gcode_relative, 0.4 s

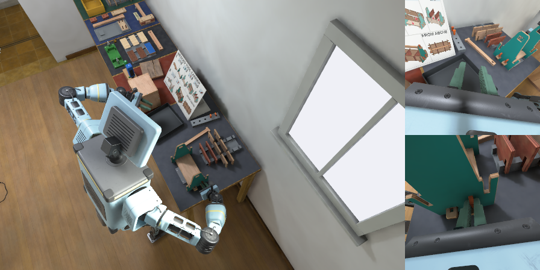R 403 -229 59, 14 81 -57, 99 -17 0, 8. L 421 367 238, 56 -68 -47, -77 -64 0, 30. Base. Camera 30 -698 1791, 30 38 -87, 78 -62 0

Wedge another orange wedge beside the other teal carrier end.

T1 G91 G1 X0.4 Y1.0 Z-11.0 A0.0 B0.0 C0.0 S0.0
